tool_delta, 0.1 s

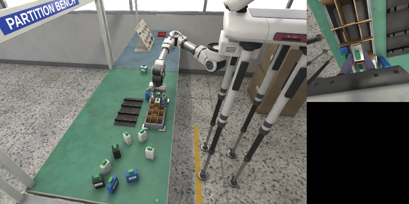R 13 756 937, -1 100 0, -99 0 15, 31. Base. Camera 852, -2 64 76, 100 2 0

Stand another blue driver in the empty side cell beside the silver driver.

R500500489 B500500500
